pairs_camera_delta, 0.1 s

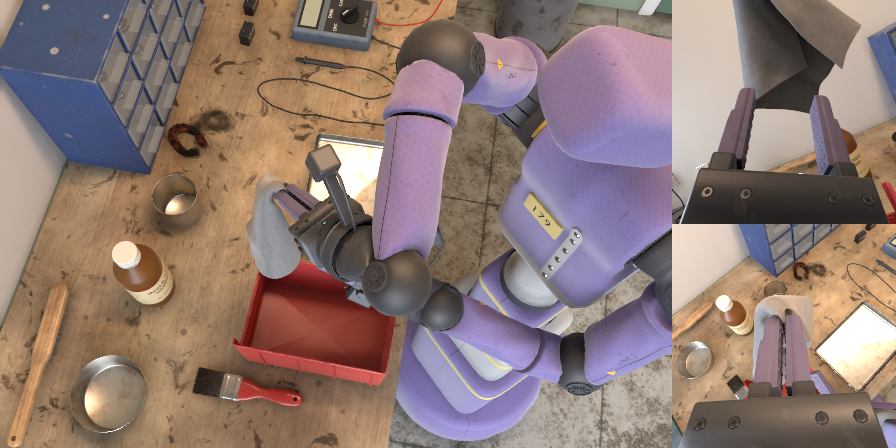R -48 -28 725, -58 -45 68, 76 -60 25, 3. L -12 37 846, -85 -42 -31, -6 -52 85, 40. Camera 1110, -1 -39 -92

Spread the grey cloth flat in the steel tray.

R: position x=+0 y=+0 z=+0 grip=+3 | L: position x=-8 y=-6 z=+4 rotation rx=-6.5 ry=-5.0 rz=-1.7
